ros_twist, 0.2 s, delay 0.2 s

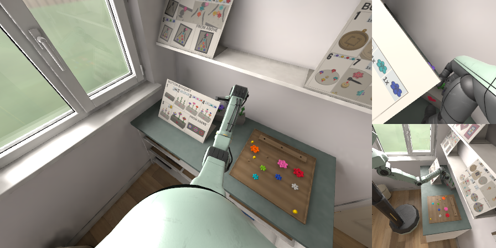R 754 -268 967, -8 2 -100, 97 -25 -8, 29, tips 22 23 129, 22 90 131, 8 52 89, -13 49 79. Base. Camera 108 0 1618, 64 0 -77, 0 -100 0

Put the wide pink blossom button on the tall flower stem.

twist: {linear: {x: -0.213, y: -0.098, z: -0.022}, angular: {x: -0.05, y: -0.01, z: 0.02}}
gripper: {position: 0.030}
thumb: {thumb_x: 0.000, thumb_y: 0.000, thumb_z: 0.000}
index: {index_x: 0.000, index_y: 0.000, index_z: 0.000}
middle: {middle_x: 0.000, middle_y: 0.000, middle_z: 0.000}
ring: {ring_x: 0.000, ring_y: 0.000, ring_z: 0.000}
cmd_vel: {linear: {x: 0.000, y: 0.000}, angular: {z: 0.00}}
